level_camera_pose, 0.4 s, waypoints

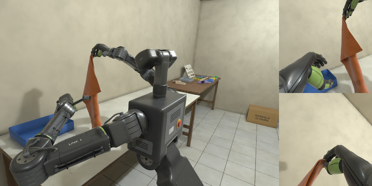R -295 78 1143, -68 56 47, -46 -83 32, 0, tips 15 49 121, 21 59 126, 4 58 124, -12 53 122, -27 54 110. L -362 344 919, 1 63 78, 59 63 -51, 54, tips 15 -12 124, 21 -81 125, 4 -82 125, -13 -82 121, -28 -84 109. Base. Camera 1438, 1 27 96, 100 -5 0
R426519536432556547454417532000t500500500i500500500m500500500r500500500l500500500 L409586480501563578559563449054t500500500i500500500m500500500r500500500l500500500 B500500500

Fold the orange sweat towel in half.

R420519534436554554458416535000t504521488i498481492m500492497 L412579486500551586569562463054i500501500
